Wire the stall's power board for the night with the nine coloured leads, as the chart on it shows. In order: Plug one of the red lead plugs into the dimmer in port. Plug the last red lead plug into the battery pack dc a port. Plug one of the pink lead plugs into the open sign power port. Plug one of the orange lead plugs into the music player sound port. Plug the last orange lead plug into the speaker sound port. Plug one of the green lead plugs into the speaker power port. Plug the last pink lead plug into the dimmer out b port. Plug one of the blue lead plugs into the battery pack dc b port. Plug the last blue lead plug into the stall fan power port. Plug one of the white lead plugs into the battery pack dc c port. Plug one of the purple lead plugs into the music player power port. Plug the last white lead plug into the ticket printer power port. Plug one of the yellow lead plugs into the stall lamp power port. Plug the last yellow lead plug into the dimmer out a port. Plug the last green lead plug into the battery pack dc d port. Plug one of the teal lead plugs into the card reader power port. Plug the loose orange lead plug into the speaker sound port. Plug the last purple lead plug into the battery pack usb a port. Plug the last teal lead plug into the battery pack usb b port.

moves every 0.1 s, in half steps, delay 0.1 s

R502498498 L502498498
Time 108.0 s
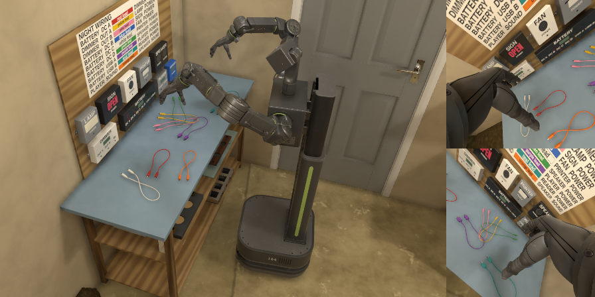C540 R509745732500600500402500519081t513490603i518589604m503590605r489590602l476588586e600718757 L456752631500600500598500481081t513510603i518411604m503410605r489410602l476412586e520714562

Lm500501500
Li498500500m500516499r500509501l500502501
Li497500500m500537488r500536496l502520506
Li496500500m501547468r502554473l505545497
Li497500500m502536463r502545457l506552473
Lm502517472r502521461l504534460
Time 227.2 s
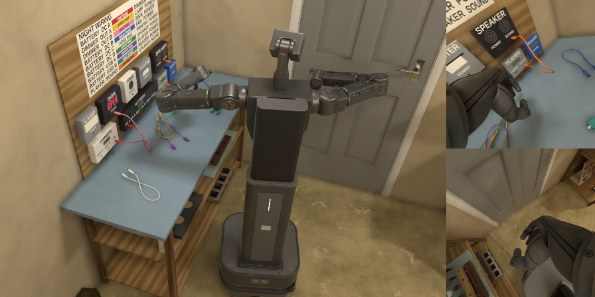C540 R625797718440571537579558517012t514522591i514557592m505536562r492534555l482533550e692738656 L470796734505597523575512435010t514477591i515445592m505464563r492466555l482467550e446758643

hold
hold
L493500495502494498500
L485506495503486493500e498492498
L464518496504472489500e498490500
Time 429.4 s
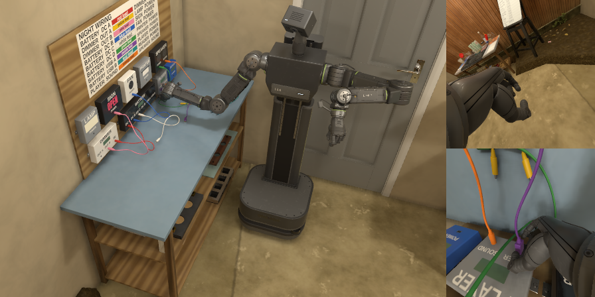C540 R423823772454502589507600501022t515515591i514561592m506537557r492535550l481534545e509804709 L625767581486599500498500600012t514478591i514443591m505464562r492466556l482467550e705729625

Rm499500503r500500502l501498503
R502498500
R505500495
R509502488r500500502l500500501
R513504476
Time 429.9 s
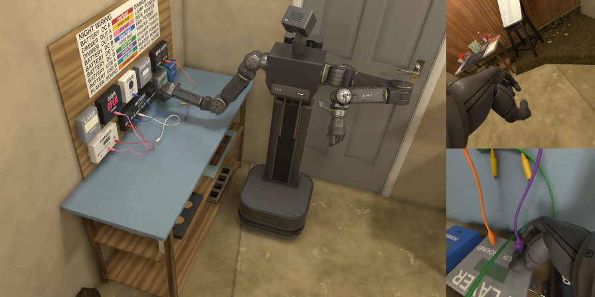C540 R424823772454503589507600501020t514517590i514561592m505537562r492534553l482532549e509804709 L625767581486599500498500600012t514478591i514443591m505464562r492466556l482467550e705729625

R519504465
R526504453r500499501l500501501
R537502444499504504500t500505500i500495500e536514453
R549494437498508509500
R556482438495516522500i500495500
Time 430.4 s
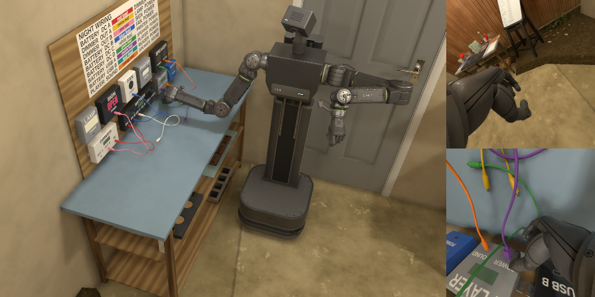C540 R429824762454502589506600500017t514519591i514559592m505537562r492534556l482533550e514807703 L625767581486599500498500600012t514478591i514443591m505464562r492466556l482467550e705729625

R558472442490528535500
R554464440483536549500t500502500m500500501
R545460438479542560500t500499500i501497499
R533456431474544565500t501506497i502492496m500500499r500501498l500500499
R521454423470544568500t500500499i500498499m501500500r500501500l501500500
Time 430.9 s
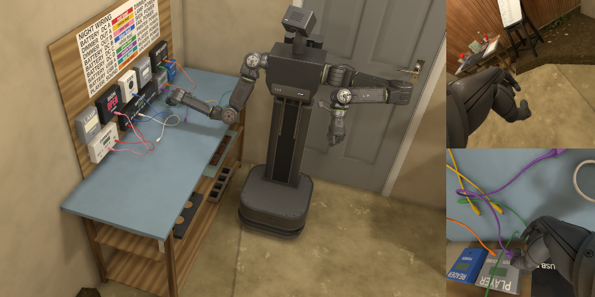C540 R440818749474501597474596492011t514522590i515555592m505537562r492533556l482533550e523808690 L625767581486599500498500600012t514478591i514443591m505464562r492466556l482467550e705729625

R511454413466542567500t500500501i499502501
R503456407461540564500m500500501r500500501l500500501
R494456401459538563500t500499501
R489458398456538559500
R486462401454540558500
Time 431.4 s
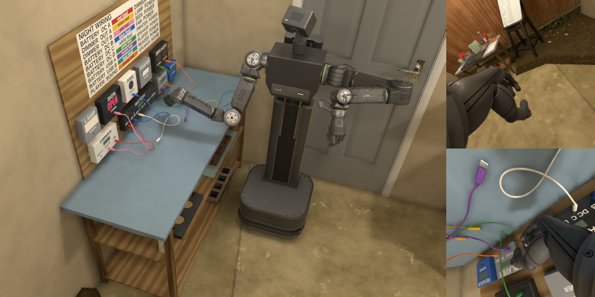C540 R442809730499521598430569485010t514523591i514555592m505537562r492534556l482533550e525802675 L625767581486599500498500600012t514478591i514443591m505464562r492466556l482467550e705729625

R485468407451542556500
R487474415450544552500
R488480423450546550500
R492486430447548547500
R494490438447548547500
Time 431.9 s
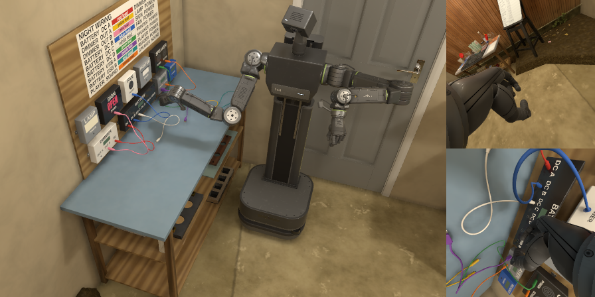C540 R439804710513556582405531494010t514523591i514555592m505537562r492534556l482533550e524792663 L625767581486599500498500600012t514478591i514443591m505464562r492466556l482467550e705729625

R496494446444546544500e504460464
R497498451442544542500
R496502454438542541500
R492506455435540539500
R487516454432536536500
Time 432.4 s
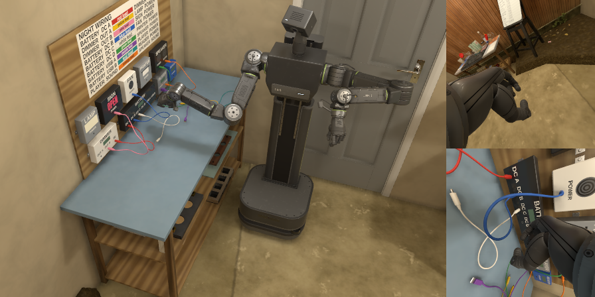C540 R438805697512588547402502520010t514523591i514555592m505537562r492534556l482533550e525785656 L625767581486599500498500600012t514478591i514443591m505464562r492466556l482467550e705729625

R485528454429530533500e510494490
R481542453427524529500e509510502
R478556456426518525500e506518509
R476568458429510520500
R475576465440500516500
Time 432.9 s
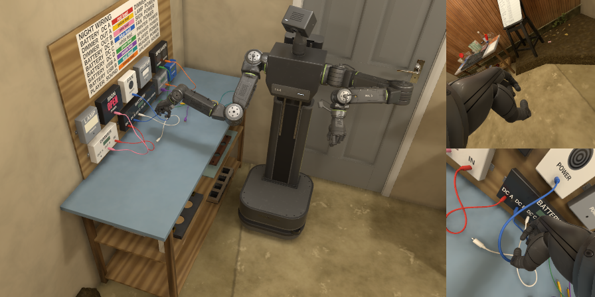C540 R433813685494600496409497540010t514523591i514555592m505537562r492534556l482533550e526783654 L625767581486599500498500600012t514478591i514443591m505464562r492466556l482467550e705729625

R477578470453494511500
R479578478467488508500
R482568484477486505500
R488552491486488503500
R493534495492490502500
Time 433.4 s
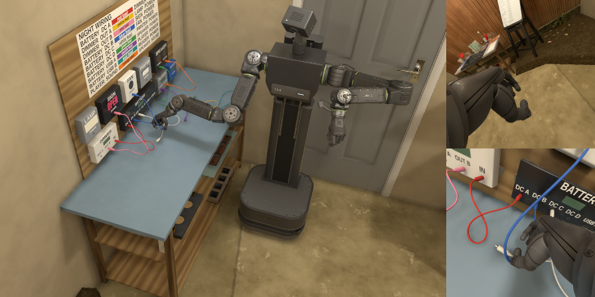C540 R428829678489594467407502536010t514523591i514555592m505537562r492534556l482533550e525789659 L625767581486599500498500600012t514478591i514443591m505464562r492466556l482467550e705729625

hold
hold
R500502502
hold
hold
R503490505
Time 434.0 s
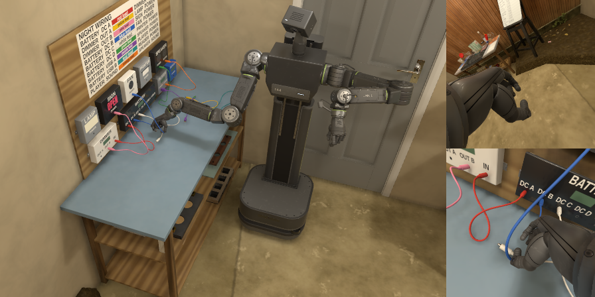C540 R428832678490593464405502533010t514523591i514555592m505537562r492534556l482533550e524791662 L625767581486599500498500600012t514478591i514443591m505464562r492466556l482467550e705729625

R509476512
R517456521
R524442525
R535440521500504500500
R549450509500506500500
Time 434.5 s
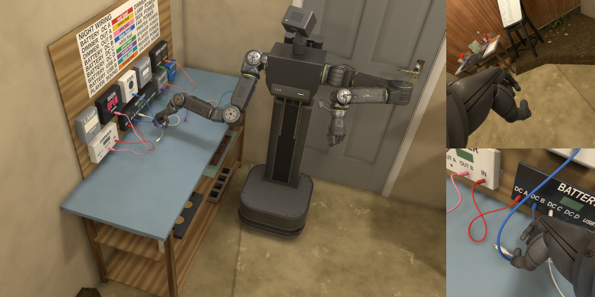C540 R431825681489593464406502533010t514523591i514555592m505537562r492534556l482533551e525790661 L625767581486599500498500600012t514478591i514443591m505464562r492466556l482467550e705729625

R567472487500512500500
R581496467500516500500
R580520455500518500500
R567538454500516500500e589480469
R544560461e558476474
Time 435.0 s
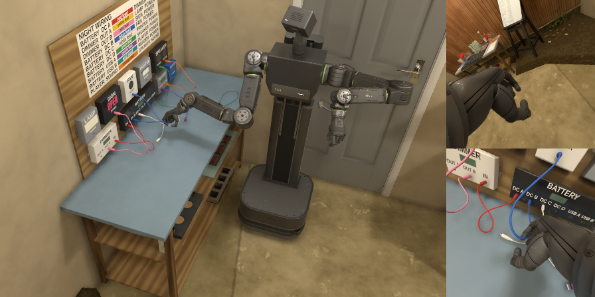C540 R445822676485593465409501542010t514523590i514556592m505537562r492534556l482533551e538788654 L626767581486599500498500600012t514478591i514443591m505464562r492466556l482467550e705729625

R522574472e528476479
R505578478500502498500e501480485
R494570485i500497499e483482489
R478550493e465480492
R465532500i500494498m500499499e449478493
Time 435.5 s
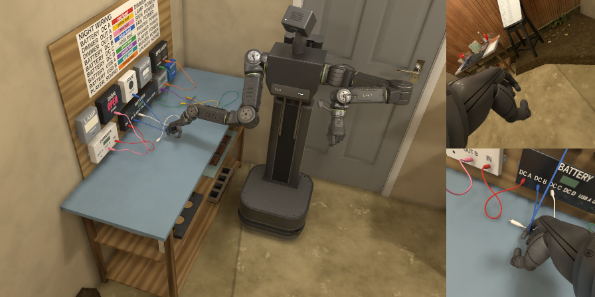C540 R447836671484593466411501545013t514523590i514560592m505537563r492534556l482533551e544784650 L625767581486599500498500600012t514478591i514443591m505464562r492466556l482467550e705729625

R454518504i501494498e439474493
R449510510i501494499e432470497
R443502511e428468500
R442498513i500496499m500500501e427466504
R444498515i500497499m500501502e430468508
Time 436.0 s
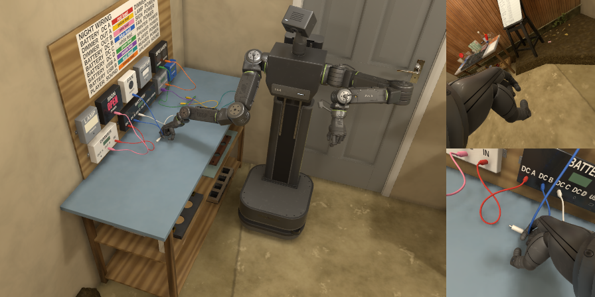C540 R437839672485593466411502545010t514523590i515555591m505536561r492534556l482533551e532779649 L626767581486599500498500600012t514478591i514443591m505464562r492466556l482467550e705729625

R446498514e437474512
R456498512e452484513
R467498510m500502502
Ri500498500
Rm500502502
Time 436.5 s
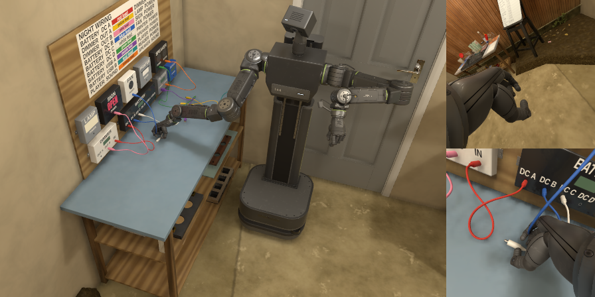C540 R427839674485593466411502545009t514523590i515555591m505536562r492534556l482533551e520774651 L625767581486599500498500600012t514478591i514443591m505464562r492466556l482467550e705729625

Ri500499499m500502502
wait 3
Rt500497500i500501499
hold
R500498500i499502500
hold
